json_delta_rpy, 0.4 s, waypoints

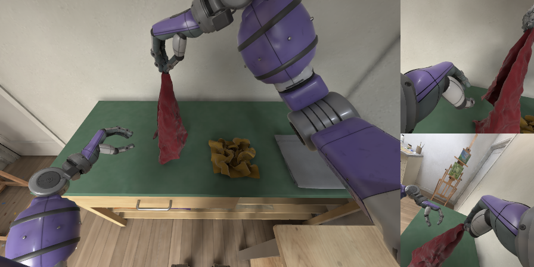R 464 88 540, 7 28 -96, 26 92 29, 0, tips 14 46 121, 16 58 125, 4 50 122, -13 51 122. L 420 249 306, 45 -74 -50, -88 -28 -39, 29, tips 15 -25 124, 21 -69 125, 4 -69 125, -12 -70 122. Base. Head 0 49. Camera 90 0 718, 66 0 -75, 0 -100 0

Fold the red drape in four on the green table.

{"right": {"position": {"x": 0.0, "y": 0.2, "z": 0.0}, "thumb": {"thumb_x": 4.8, "thumb_y": 20.4, "thumb_z": -10.6}, "index": {"index_x": 3.0, "index_y": -19.5, "index_z": -8.2}, "middle": {"middle_x": 0.3, "middle_y": -1.8, "middle_z": -0.9}, "ring": {"ring_x": 0.0, "ring_y": 0.8, "ring_z": 0.0}}, "left": {"position": {"x": 4.8, "y": -13.4, "z": -7.3}, "rotation": {"roll": -9.4, "pitch": 4.8, "yaw": 7.6}, "grip": 0.30, "thumb": {"thumb_x": 0.1, "thumb_y": 0.3, "thumb_z": 0.1}, "index": {"index_x": 0.0, "index_y": 0.8, "index_z": -0.5}, "middle": {"middle_x": 0.0, "middle_y": -0.8, "middle_z": 0.1}, "ring": {"ring_x": 0.0, "ring_y": 0.1, "ring_z": 0.0}}}
